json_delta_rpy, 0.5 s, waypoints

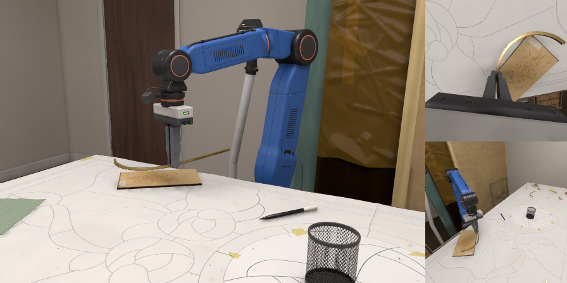R 120 -409 76, 0 0 -100, -93 37 0, 6. Camera 725 -1265 379, -47 85 -22, 87 49 0

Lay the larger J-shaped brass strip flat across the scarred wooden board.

{"arm": {"position": {"x": -23.7, "y": 21.6, "z": -11.9}, "rotation": {"roll": 0.4, "pitch": 0.1, "yaw": -20.6}, "grip": 0.00}}
